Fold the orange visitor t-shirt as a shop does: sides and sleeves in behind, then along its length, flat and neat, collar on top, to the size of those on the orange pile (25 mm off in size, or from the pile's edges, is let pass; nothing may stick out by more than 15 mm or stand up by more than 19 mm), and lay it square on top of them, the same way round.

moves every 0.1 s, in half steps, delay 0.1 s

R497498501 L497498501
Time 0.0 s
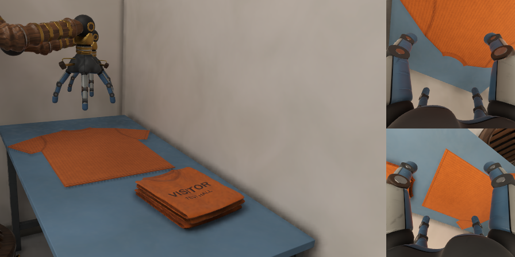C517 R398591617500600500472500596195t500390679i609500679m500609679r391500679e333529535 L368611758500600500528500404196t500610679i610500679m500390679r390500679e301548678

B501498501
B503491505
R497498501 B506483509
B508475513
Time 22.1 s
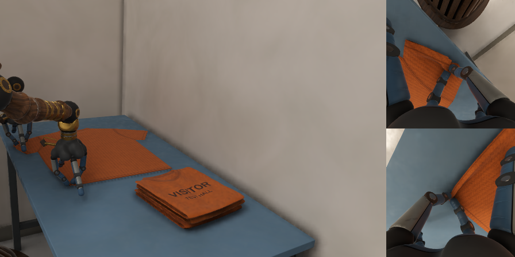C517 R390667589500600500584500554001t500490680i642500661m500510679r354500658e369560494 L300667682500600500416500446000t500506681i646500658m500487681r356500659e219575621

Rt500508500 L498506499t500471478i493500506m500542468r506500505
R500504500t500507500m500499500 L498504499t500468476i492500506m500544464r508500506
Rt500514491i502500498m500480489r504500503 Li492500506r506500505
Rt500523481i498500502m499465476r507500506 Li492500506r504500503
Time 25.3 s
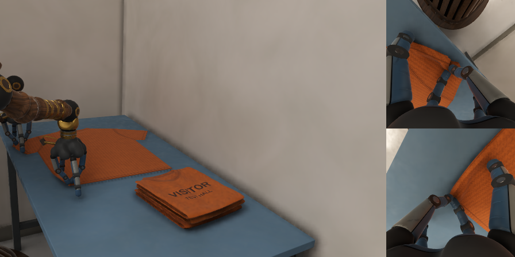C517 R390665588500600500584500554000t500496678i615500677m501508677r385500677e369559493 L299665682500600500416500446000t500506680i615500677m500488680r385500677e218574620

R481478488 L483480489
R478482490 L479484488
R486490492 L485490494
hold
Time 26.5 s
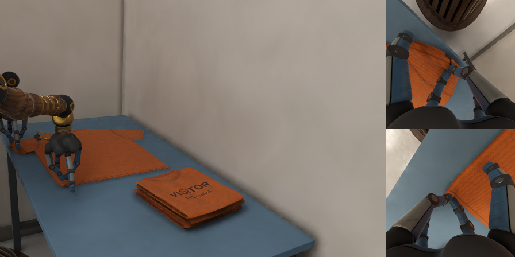C517 R386661586500600500584500554000t500493678i605500681m501508676r395500681e369557490 L295661679500600500416500446000t500506680i615500677m500488680r385500677e214572617

Ri512500495m499501500r488500495
Rt500501499i519500492r481500492
R499500502t500498499i516500493m499502500r484500493
Rt500487501i518500490m499513502r484500491
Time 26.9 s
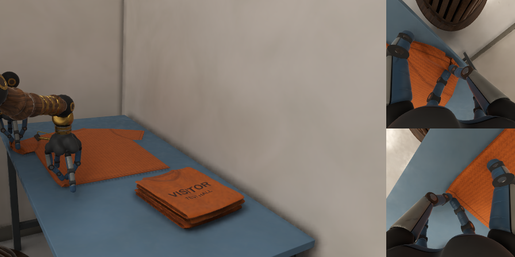C517 R386661586500600500584500554000t500492678i619500675m501509677r381500675e369557490 L295661679500600500416500446000t500506680i615500677m500488680r385500677e214572617

R500502504t500479502i520500487m499524503r484500490
R502502505t500474501i519500487m500525502r484500489
R502502505t500483500i512500491r487500490
R502502505t500492499i506500495m500507500r490500492
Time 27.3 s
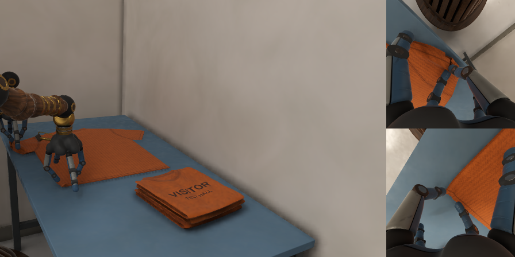C517 R387662587500600500584500554050t500465679i644500659m500534679r360500662e369558491 L295661679500600500416500446000t500506680i615500677m500488680r385500677e214572617

R502504507t500499500i502500498
R502504507i503500497
R504504506t500501500
R504504506i504500497m500499500
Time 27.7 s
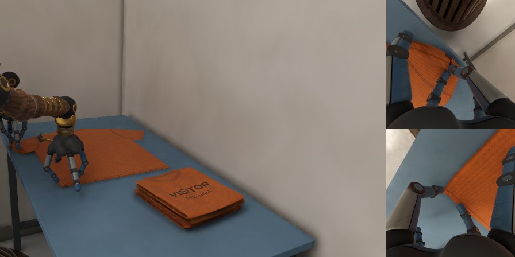C517 R388663588500600500584500554053t500464679i643500660m500536679r354500657e369559492 L295661679500600500416500446000t500506680i615500677m500488680r385500677e214572617

R502504507
R502504507t500501500i502500498
R502504507m500499500
R502504505
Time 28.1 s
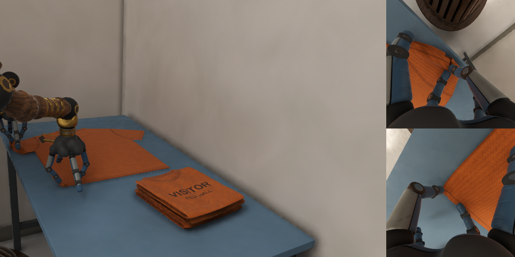C517 R389664590500600500584500554051t500465679i646500657m500535679r354500657e370560494 L296661679500600500416500446000t500506680i615500677m500488680r385500677e214572617

R503504503
R502502505
R502502505
R502502505
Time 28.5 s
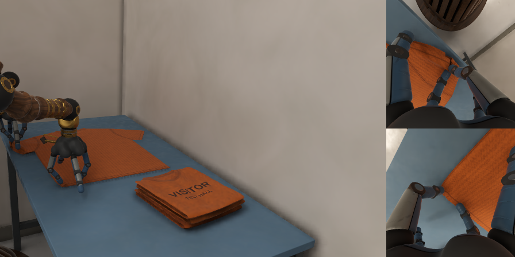C517 R390665591500600500584500554050t500465679i646500657m500535679r354500657e370560495 L295661679500600500416500446000t500506680i615500677m500488680r385500677e214572617

hold
hold
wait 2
R497502501
R497504501
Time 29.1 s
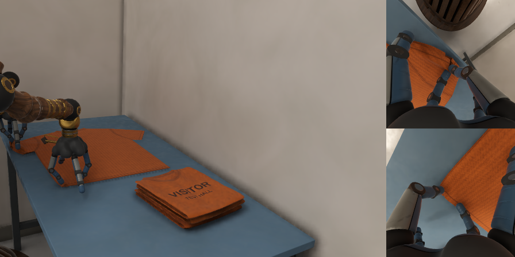C517 R391666591500600500584500554050t500465679i646500657m500535679r354500657e370561496 L295661679500600500416500446000t500506680i615500677m500488680r385500677e214572617

R498504499
R498504499
hold
R497502501
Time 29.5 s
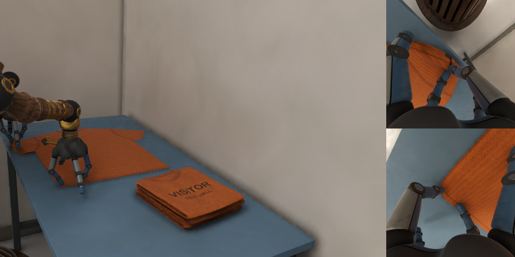C517 R391667591500600500584500554050t500465679i646500657m500535679r354500657e370561496 L296661679500600500416500446000t500506680i615500677m500488680r385500677e214572617

R497504501
hold
R496502499
R496502499500502500500
hold
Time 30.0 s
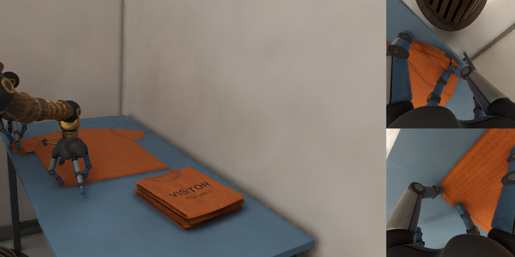C517 R391667591500600500584500554049t500465679i646500657m500534679r354500657e370561496 L295661679500600500416500446000t500506680i615500677m500488680r385500677e214572617

R498504499500500500500
hold
Rm500501501
R497502501
Rm500502501
hold
R496502499
hold
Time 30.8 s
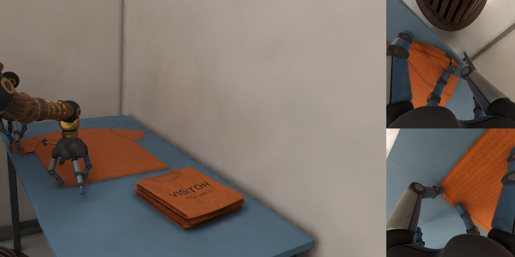C517 R391667591500600500584500554049t500465679i646500657m500534679r354500657e370561496 L295661679500600500416500446000t500506680i615500677m500488680r385500677e214572617

Rt500499501
hold
Rt500502501m500499501
Rt500505500m500496500
R498504499t500505500m500495500
Rt500506500m500495500
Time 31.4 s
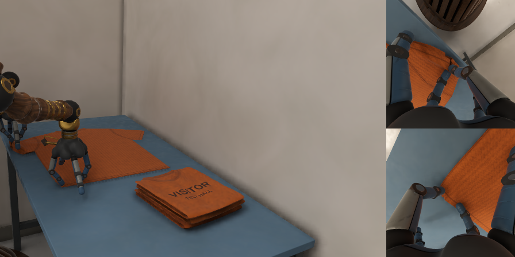C517 R391667591500600500584500554045t500468679i646500657m500533679r354500657e370561496 L295661679500600500416500446000t500506680i615500677m500488680r385500677e214572617

Rt500505500m500496500
Rt500505500m500496500
Rt500505500m500496500
Rm500496501
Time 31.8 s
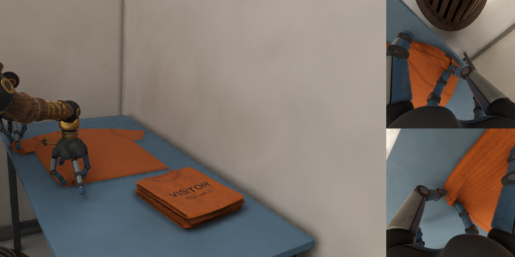C517 R391668591500600500584500554030t500477678i646500657m500527678r354500657e370561496 L295661679500600500416500446000t500506680i615500677m500488680r385500677e214572617

Rt500504501m500496501
Rt500504501m500496501
Rt500504500m500496500
Rt500505500m500495500
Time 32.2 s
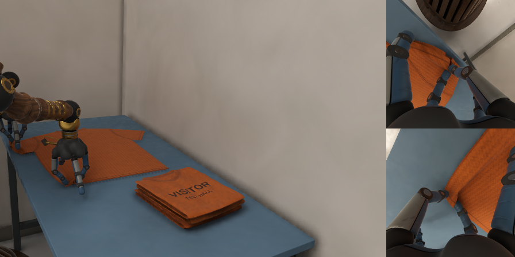C517 R391667591500600500584500554020t500482679i646500657m500522679r354500657e370561496 L295661679500600500416500446000t500506680i615500677m500488680r385500677e214572617

Rt500505500m500495500
R498502499t500504500m500496500
Rt500504500m500496500
Rt500504500m500496500
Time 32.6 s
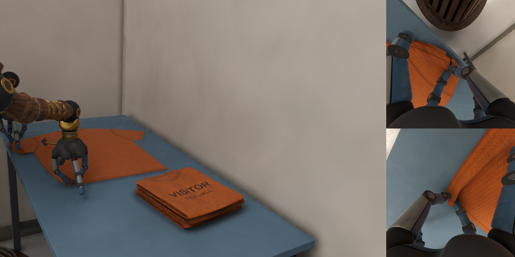C517 R391667591500600500584500554008t500488679i646500657m500516678r354500657e370561496 L295661679500600500416500446000t500506680i615500677m500488680r385500677e214572617

Rt500504500m500496500
Rt500505500m500495500
Rt500503500m500499500
Rt500513493i497500503m500483490r503500503
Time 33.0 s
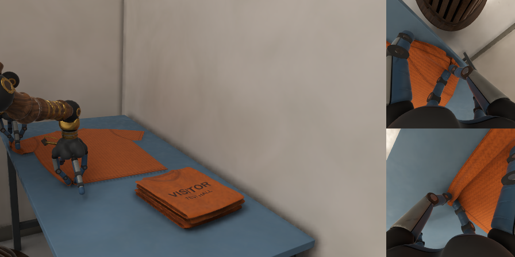C517 R391667591500600500584500554003t500491680i646500657m500514680r354500657e370561496 L295661679500600500416500446000t500506680i615500677m500488680r385500677e214572617

Rt500524484i493500506m500467477r507500506
Rt500531476i493500506m500457465r507500506
Ri492500506m500457466r508500506
Ri492500506r508500506
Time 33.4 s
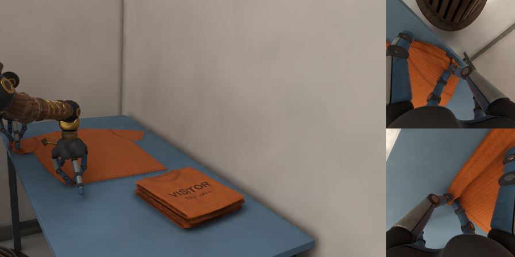C517 R391667591500600500584500554000t500493679i640500662m500513679r359500662e370561496 L295661679500600500416500446000t500506680i615500677m500488680r385500677e214572617

Ri492500506r508500506
Ri492500505r508500505
Ri492500505r508500505
Ri492500505r508500505
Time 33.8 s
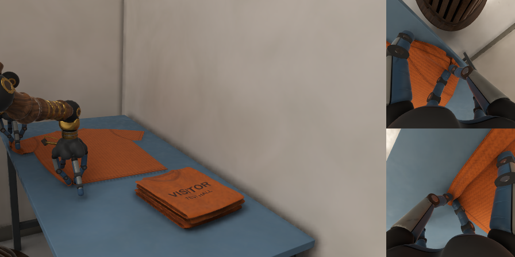C517 R391667591500600500584500554000t500493679i631500669m500513679r369500669e370561496 L295661679500600500416500446000t500506680i615500677m500488680r385500677e214572617

Ri492500504r508500505
Rr507500503
Ri496500502r504500502
Ri495500502r503500501
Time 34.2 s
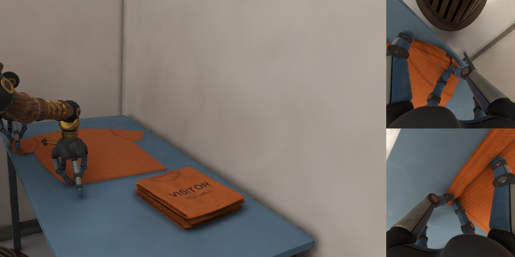C517 R391667591500600500584500554000t500493679i621500675m500513679r379500675e370561496 L295661679500600500416500446000t500506680i615500677m500488680r385500677e214572617

Rr504500502
Rr503500501
Rr503500501
hold
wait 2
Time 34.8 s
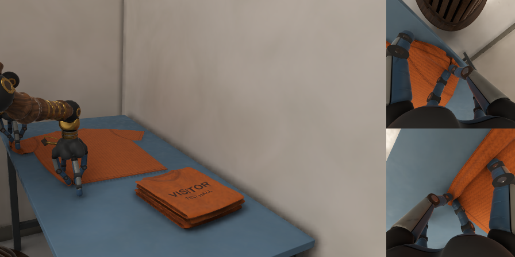C517 R391667591500600500584500554000t500493679i616500677m500513679r385500677e370561496 L295661679500600500416500446000t500506680i615500677m500488680r385500677e214572617

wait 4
R496496499 L496498499
R494486498 L494496498
R493480495 L493496497
R489478494 L489498494
R484480492 L484500492
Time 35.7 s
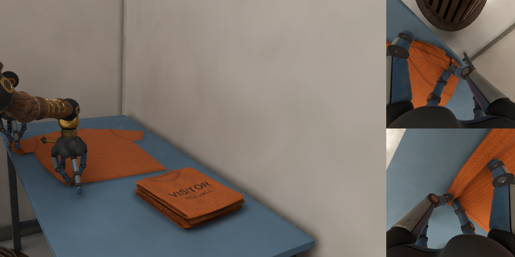C517 R390665591500600500584500554000t500493679i616500677m500512679r385500677e370560495 L295661679500600500416500446000t500506680i615500677m500488680r385500677e214571617

R479484488 L479500488
R477488487 L477500487
R477492487 L477500487
R477496487e504490489 L479500488
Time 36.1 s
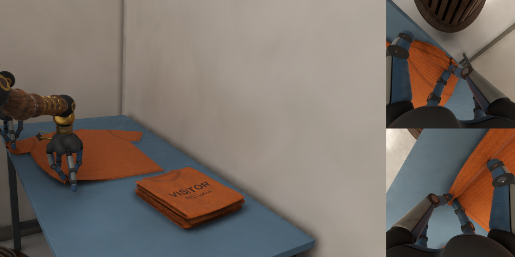C517 R386661588500600500584500554000t500493679i616500677m500512679r385500677e369558490 L290661676500600500416500446000t500506680i615500677m500488680r385500677e210568613

R481500488e514486492 L480500490
R487500495e520484497 L486500492
R491498496e522486500 L491500496
R494498498
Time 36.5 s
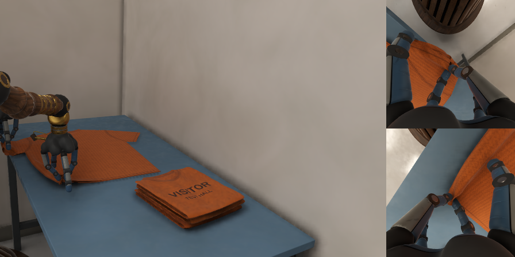C517 R382661586500600500584500554000t500493679i616500677m500512679r385500677e371555489 L287661674500600500416500446000t500506680i615500677m500488680r385500677e207566612

hold
hold
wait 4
L499500502
hold
